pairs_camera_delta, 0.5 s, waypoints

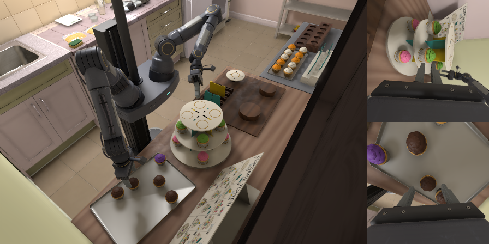R -227 238 1017, 8 68 73, -10 73 -67, 69. L 73 -140 1221, 2 96 -27, -24 -25 -94, 14. Base. Camera 988, -4 -68 -73

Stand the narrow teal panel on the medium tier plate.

R: position x=+0 y=+0 z=+0 | L: position x=+51 y=-21 z=+53 rotation rx=+32.1 ry=+13.8 rz=-3.0 | base forward=+0 left=+0 turn_left=+0.0
